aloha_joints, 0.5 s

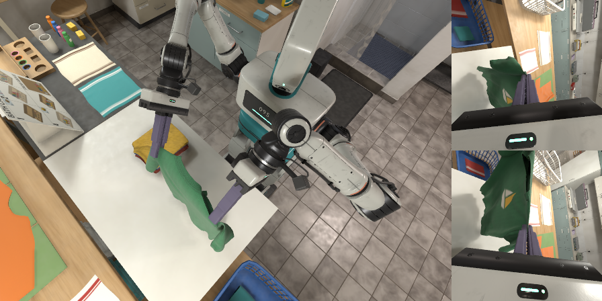R joints 168 28 -143 105 -44 32 -39, 542 -93 401, 69 40 -60, 71 -22 67, 3. L joints 129 33 -79 91 -97 96 144, 551 155 453, 74 0 -68, 68 -4 74, 2. Torso joints 360. Base. Camera 624 208 980, -35 -27 -90, -70 71 7
[2.243, 0.575, -1.382, 1.580, -1.700, 1.675, 2.521, 0.01, 2.931, 0.492, -2.503, 1.825, -0.771, 0.555, -0.686, 0.02, 0.360, 0.000, 0.000, 0.000]

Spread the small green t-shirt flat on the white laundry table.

[2.240, 0.590, -1.382, 1.605, -1.699, 1.676, 2.531, 0.02, 2.905, 0.293, -2.360, 1.605, -0.944, 0.935, -0.610, 0.04, 0.361, 0.000, 0.000, 0.000]
